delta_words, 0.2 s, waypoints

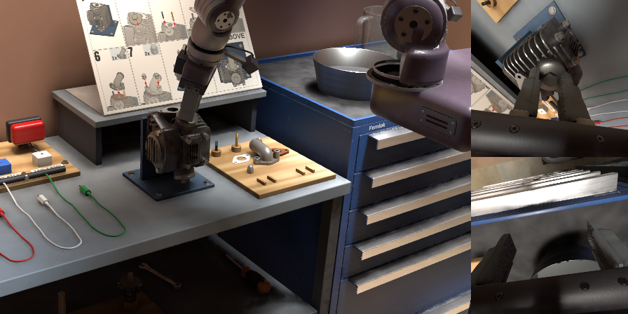R 442 481 1701, 0 100 0, -80 0 -59, 94. L -58 521 1423, -20 94 27, -21 23 -95, 26. Base. Camera 703, 2 40 92, 100 -6 0

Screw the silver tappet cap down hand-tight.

R right 0 L right 0 tipaway 6 ccw 27 tipright 8 B500500500
